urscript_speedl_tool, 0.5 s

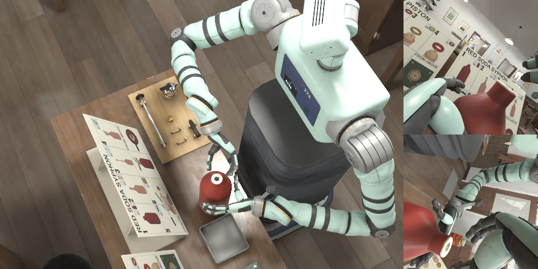R 76 1405 508, -24 61 -75, 95 -1 -32, 42, tips 13 12 105, 18 67 106, 4 67 105. L 79 1502 483, -66 9 75, 75 0 66, 81, tips 13 26 94, 18 -105 94, 3 -105 95. Base. Camera 1677, 2 91 40, 100 -2 0

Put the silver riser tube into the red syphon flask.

speedl(in_tool([0.100, -0.140, -0.073, 0.08, 0.31, -0.39]), a=5) # right
rq_move(138) # right
set_thumb([0.000, 0.004, 0.000]) # right
set_index([0.000, -0.006, -0.001]) # right
set_middle([0.000, -0.005, -0.001]) # right
speedl(in_tool([0.000, 0.000, 0.001, 0.00, 0.00, 0.00]), a=5) # left
rq_move(0) # left
set_thumb([0.000, 0.000, 0.000]) # left
set_index([0.000, 0.000, 0.000]) # left
set_middle([0.000, 0.000, 0.000]) # left
set_base([0.000, 0.000, 0.000])
